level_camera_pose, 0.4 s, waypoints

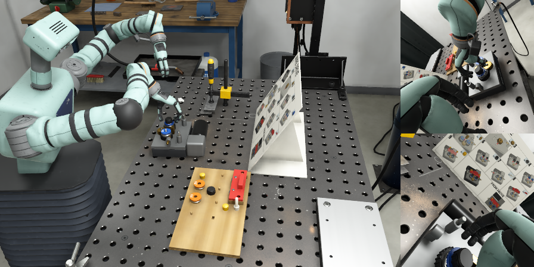R -149 719 1195, 0 100 -1, 97 0 -25, 43, tips -6 10 102, 18 65 105, 3 65 105. L -184 620 1381, 0 100 0, -37 1 93, 35, tips 13 -16 104, 18 -63 105, 3 -63 105. Camera 814, -3 55 83, 100 5 0
R463680549500600499597500475043t500500500i500500500m500500500 L454655595500600500463501593035t500500500i500500500m500500500

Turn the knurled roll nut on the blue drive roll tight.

R464680549500600500588500548040t517503502 L455656595500600500463500593035i500500499
